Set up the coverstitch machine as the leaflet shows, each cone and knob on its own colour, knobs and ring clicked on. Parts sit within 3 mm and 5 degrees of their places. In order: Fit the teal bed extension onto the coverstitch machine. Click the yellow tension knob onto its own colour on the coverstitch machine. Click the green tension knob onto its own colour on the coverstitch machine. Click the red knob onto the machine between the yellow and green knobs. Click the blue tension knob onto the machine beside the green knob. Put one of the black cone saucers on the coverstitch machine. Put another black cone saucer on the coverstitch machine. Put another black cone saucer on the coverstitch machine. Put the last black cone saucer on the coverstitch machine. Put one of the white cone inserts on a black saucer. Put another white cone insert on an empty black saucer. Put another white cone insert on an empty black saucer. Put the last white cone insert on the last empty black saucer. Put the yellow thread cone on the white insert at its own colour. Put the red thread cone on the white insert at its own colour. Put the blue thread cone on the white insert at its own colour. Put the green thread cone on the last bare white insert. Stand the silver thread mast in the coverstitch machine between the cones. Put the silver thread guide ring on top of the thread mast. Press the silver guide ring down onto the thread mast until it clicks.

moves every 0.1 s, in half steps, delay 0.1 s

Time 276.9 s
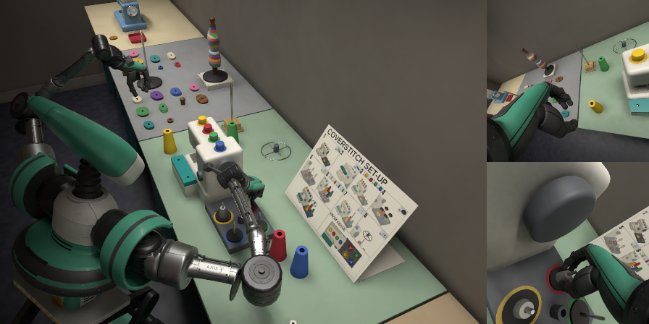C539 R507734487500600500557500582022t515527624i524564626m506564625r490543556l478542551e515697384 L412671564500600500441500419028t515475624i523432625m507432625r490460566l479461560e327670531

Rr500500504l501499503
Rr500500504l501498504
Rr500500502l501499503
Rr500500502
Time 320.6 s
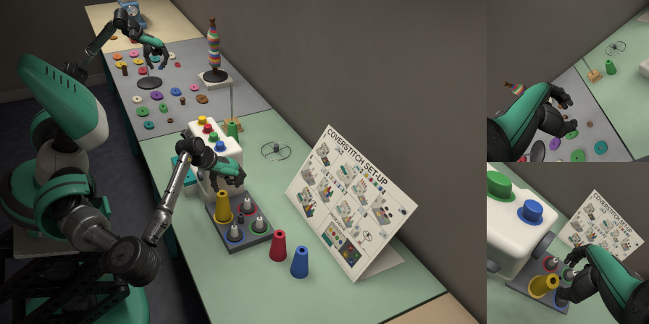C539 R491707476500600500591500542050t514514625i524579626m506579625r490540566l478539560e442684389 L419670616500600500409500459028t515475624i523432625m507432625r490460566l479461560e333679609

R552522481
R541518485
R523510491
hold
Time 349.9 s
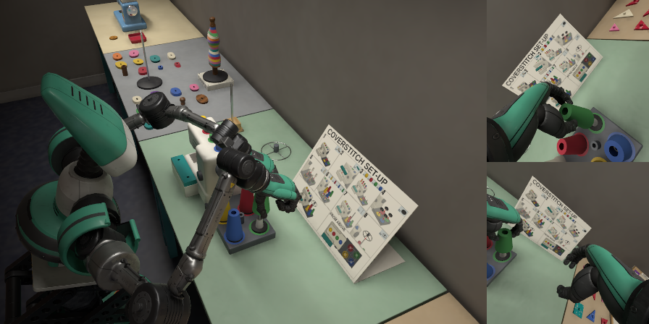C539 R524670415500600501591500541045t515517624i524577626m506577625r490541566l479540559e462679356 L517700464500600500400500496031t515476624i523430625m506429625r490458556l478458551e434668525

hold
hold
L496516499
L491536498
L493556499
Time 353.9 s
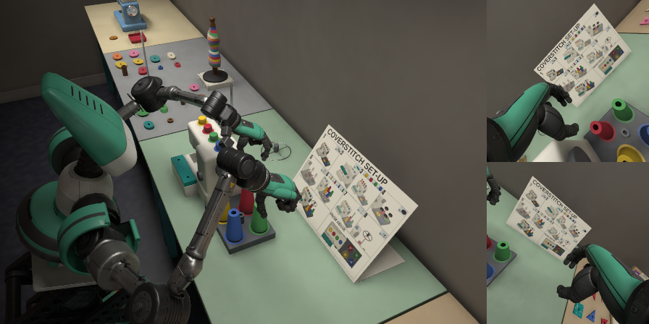C539 R524670415500600501591500541045t515517624i524577626m506577625r490541566l479540559e462679356 L512687491506600501402506482045t515483624i524423625m506423625r490460566l478461560e425663542

L482466605501484496500
L481474610502484494500e455498554
L481480610502484494500e451500553
L478484610502484494500e450502550
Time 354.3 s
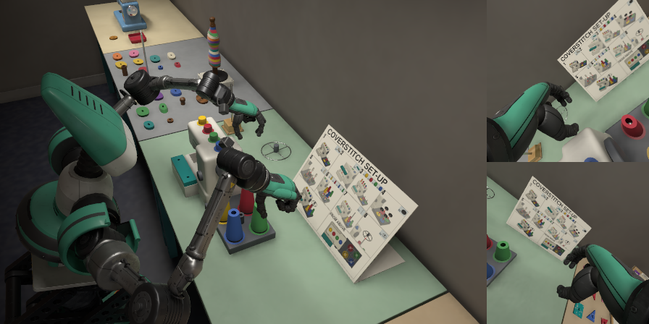C539 R524670415500600501591500541045t515517624i524577626m506577625r490541566l479540559e462679356 L509681513510599503405510471045t515483624i524423625m506423625r490460566l478461560e417662554

L480488608502484494500
L481492610504484495500
L481494610504484495500
L480496611502484494500e456514536
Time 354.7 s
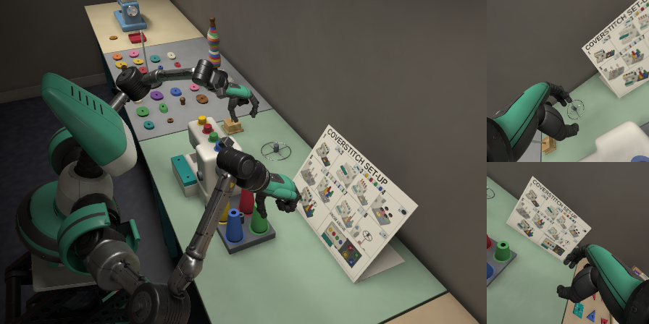C539 R524670415500600501591500541045t515517624i524577626m506577625r490541566l479540559e462679356 L505678533513599505409514462045t515483624i524423625m506423625r490460566l478461560e407664563

L480498611502484494500e453512534
L480500611504484495500
L480500611505482494500
L480504611505482494500
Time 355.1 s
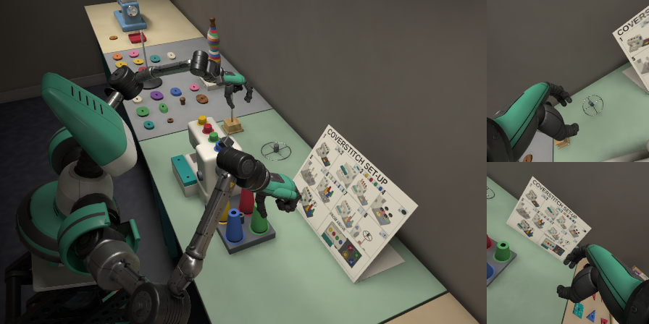C539 R524670415500600501591499541045t515517624i524577626m506577625r490541566l479540559e462679356 L501678555516598509414518452045t515483624i524423625m506423625r490460566l478461560e398667570

L481504610504484495500e465514520
L481506610504484495500e470512517
L480506608505484494500e470516517
L481508610505482494500e473514514
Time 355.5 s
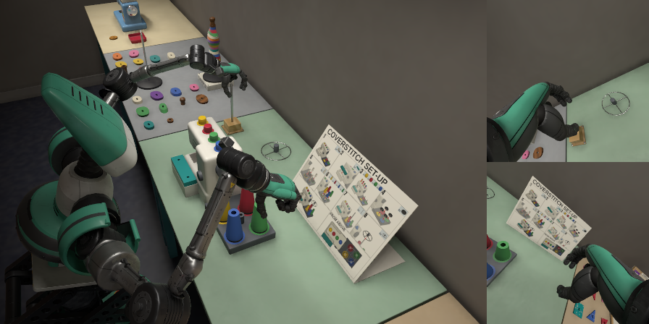C539 R524670415500600501591500541045t515517624i524577626m506577625r490541566l479540559e462679356 L497679581519597514422523442045t515483624i524423625m506423625r490460566l478461560e391670575

L481508607504484495500
L482508602504484495500
L484510594504486495500
L486508579505486497500
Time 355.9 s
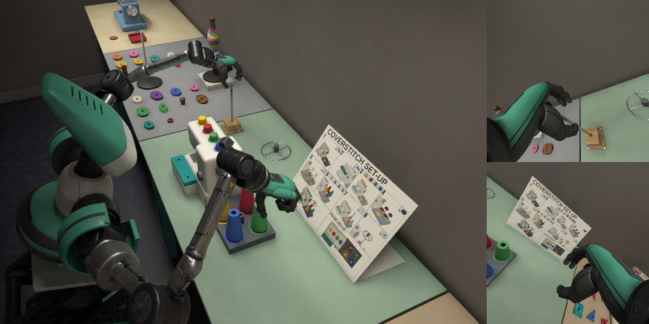C539 R524670415500600501591500541045t515517624i524577626m506577625r490541566l479540559e462679356 L494681602520596519430528434045t515483624i524423625m506423625r490460566l478461560e387673577

L487506565505490497500
L492504550504492498500
L494502535
L498502514501498498500
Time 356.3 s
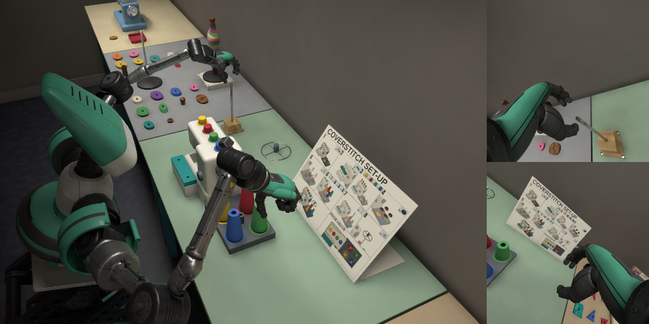C539 R524670415500600501591500541045t515517624i524577626m506577625r490541566l479540559e462679356 L492682614521595522434530431045t515483624i524423625m506423625r490460566l478461560e386675578

hold
hold
L498498499
L500502500t500497500i500502500m500503500
L502520504t500495500i500508500m500505500
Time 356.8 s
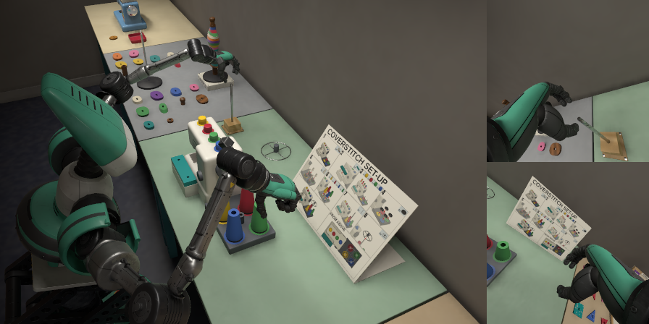C539 R524670415500600501591500541045t515517624i524577626m506577625r490541566l479540559e462679356 L491682616521595523435531431045t515483624i524423625m506423625r490460566l478461560e386676578

L505544507t500495500i500504500e493512505
L503568505t500495500i500504500m500505500e488518508
L502578501t500496500i500504500m500505500e482520509
L500578500t500496500e482526509
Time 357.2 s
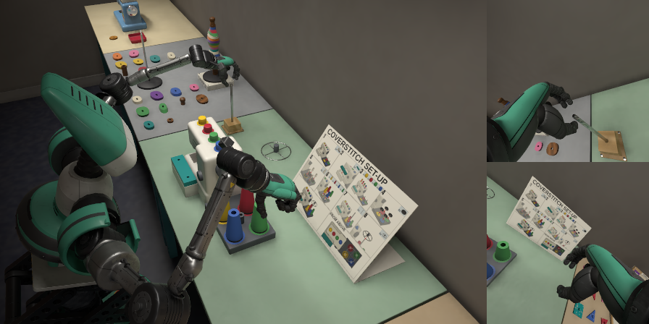C539 R524670415500600501591500541045t515517624i524577626m506577625r490541566l479540559e462679356 L492690617521595523435531431035t515478625i524429625m506428625r490460566l478461560e384678579

L500564500t501497499i500501500m500501500
L498552499t501491498i500503499m500504499r500500498l500500498
L498538499t500498500i500501500m500501500r499500500l501500500
L500520500t500493499i500504500m500504499r500500499l501500499
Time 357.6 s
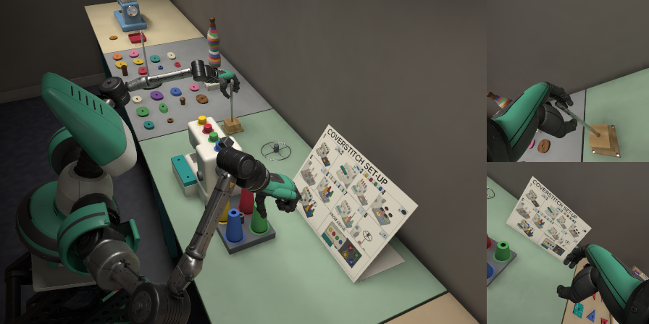C539 R524670415500600501591500541045t515517624i524577626m506577625r490541566l479540559e462679356 L492704617521595523435531431026t515473624i524432625m506432625r490460566l478461559e382683581

L500506500t499503501i500499501m500499501r500500501l500500501
hold
hold
Lt500498500i500503500m500503500
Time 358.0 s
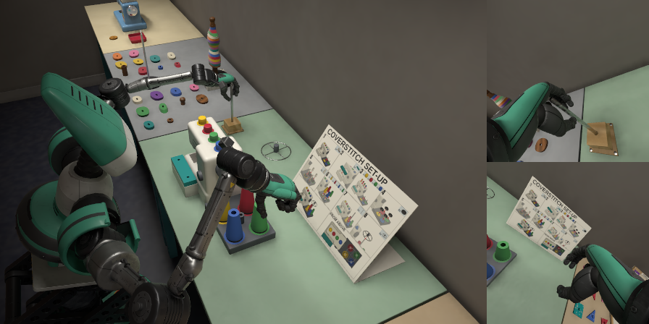C539 R524670415500600501591500541045t515517624i524577626m506577625r490541566l479540559e462679356 L492707617521595523435531431023t515471624i524433625m506433625r490460566l479461559e381683581

Lt500495500i500506500m500506500
hold
Lt500496500i500506500m500506500
Lt500496500i500506500m500506500
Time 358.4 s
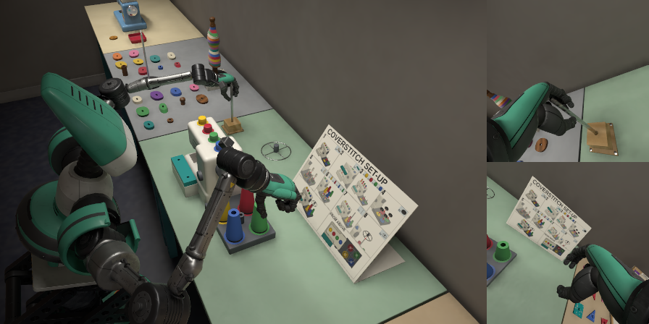C539 R524670415500600501591500541045t515517624i524577626m506577625r490541566l479540559e462679356 L492707617521595523435531431016t515469624i524438626m506438626r490460566l478461559e381684581

Lt500496500i500506500m500506500
Lt500496500i500506500m500506500
Lt500496500i500506499m500506499
Lt500499499i500502499m500502499
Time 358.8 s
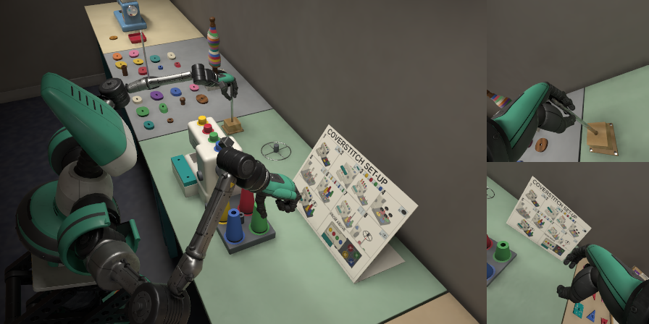C539 R524670415500600501591500541045t515517624i524577626m506577625r490541566l479540559e462679356 L492707617521595523435531431005t515465624i524444626m506444626r490460566l478461559e381683581

Lt501495498i499502499m500502498r500500499l501500499
Lt501492497m500502498r500500497l501500497
Li499503499m500503498
Lt500493498r500500497
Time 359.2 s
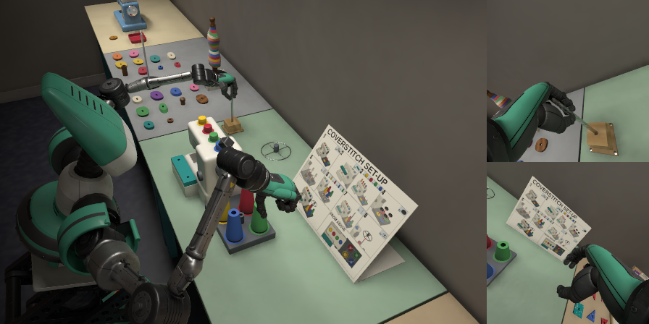C539 R524670415500600501591500541045t515517624i524577626m506577625r490541566l479540559e462679356 L492707617521595523435531431002t516464624i524446625m506446625r490460565l479461558e381683581

Lr500500497l500500498
Ll500500498
Lm499504499r500500497l500499498
L498492499r500500497l501499498
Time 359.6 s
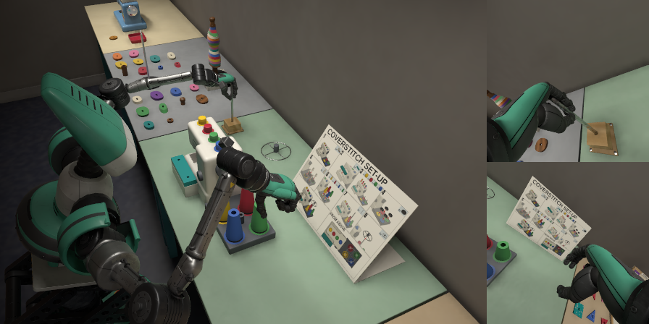C539 R524670415500600501591500541045t515517624i524577626m506577625r490541566l479540559e462679356 L492707617521595523435531431002t516463624i524446625m507446625r490460562l479460556e381683581

L498480499
L500462500r500499498l500499498
L500448500
L500440500
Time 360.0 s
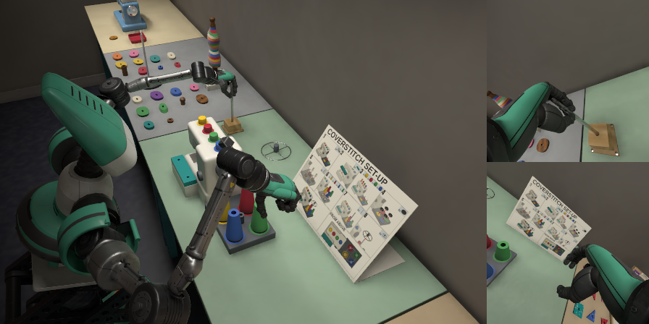C539 R524670415500600501591500541045t515517624i524577626m506577625r490541566l479540559e462679356 L492703617521595522435531431001t516463624i524446625m506447625r490460559l479459553e382683581

L498442499r499499499l500500499
L498456499t500492498i499504499
Lt500491498m500504498r500499499
L500494500t500491497i499505498r500499499l500499499
